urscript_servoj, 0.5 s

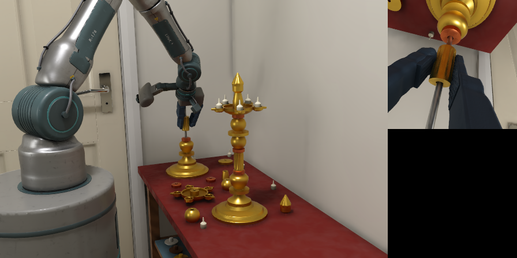R joints -28 32 109 55 32 -101, 507 374 181, 7 53 -85, -99 14 0, 24. Torso joints 127. Base. Camera -44 -1101 520, 36 90 -22, 92 -38 -3
servoj([-0.4862, 0.5560, 1.8963, 0.9680, 0.5548, -1.7568])
rq_move(188)
set_torso([0.127])
set_base([0.000, 0.000, 0.0000])

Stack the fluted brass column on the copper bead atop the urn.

servoj([-0.4870, 0.5920, 1.9068, 1.0303, 0.5297, -1.8292])
rq_move(158)
